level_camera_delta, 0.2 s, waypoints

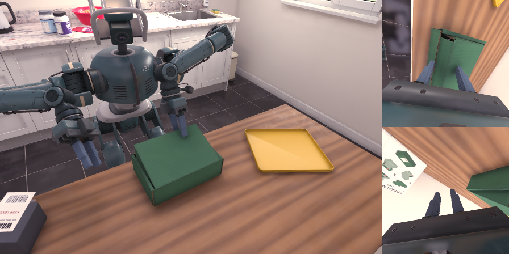R -251 459 427, 52 55 -65, 32 58 75, 25. L -22 508 632, 24 90 -37, 47 -44 -76, 52. Base. Camera 1473, 2 61 79, 100 -3 0

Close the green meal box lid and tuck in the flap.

R500500500 L496513505517501511505 B500500500
